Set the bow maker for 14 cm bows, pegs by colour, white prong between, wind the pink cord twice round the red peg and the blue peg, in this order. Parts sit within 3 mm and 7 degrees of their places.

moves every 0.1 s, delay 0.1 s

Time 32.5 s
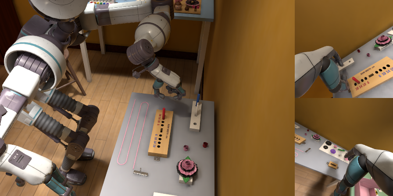C544 R436670341499600500596501472119t521486652i530630654m506630655e352707369 L530711473505600500402505518019t524469634i525414635m509446593e521666594

L553502529e497505535
L552502529500500502500e496504532
L549503528e496506527
L543509525500500501500e496507524
L533517519500500501500
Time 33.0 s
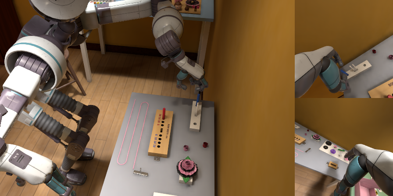C544 R436670341499600500596501472119t521486652i530630654m506630655e352707368 L555712488501600500402501518019t524469634i525414635m509446593e519669609

L519521510
L507523504
L500515500
hold
hold
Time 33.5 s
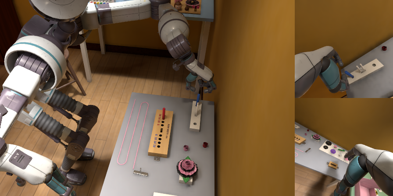C544 R436670341499600500596501472119t521486652i530630654m506630655e352706368 L562721492500600500402500518019t524469634i525414635m509446593e519674612

L500500500
hold
L501504499t500496499i500503500
L501509499t500498499i500501500
L502514500t501496499i501503499m500500498
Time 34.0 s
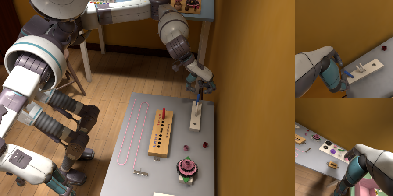C544 R436670341499600500596501472119t521486652i530630654m506630655e352706368 L563723491500600500402500518016t524467633i525416635m509446593e519675611

L502516500t500499500i500502500m500500501e500506501
L501516500i500502500m499500500e500505501
L500514500t500497499i500504499m500500497
L499510500t500499500i500501500m500500501
Lt500499500i500502500m500500501
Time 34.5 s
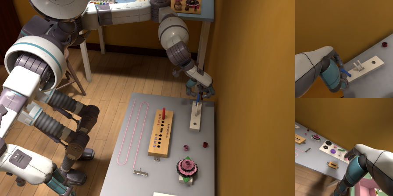C544 R436670341499600500596501472119t521486652i530630654m506630655e352707368 L563730491500600500402500518011t524464632i526420634m508446591e519678612

Lt500501501i500498501m500500502
L500500500
Lt500498500i500503500
Lt500495500i500505500
hold
Li500505500
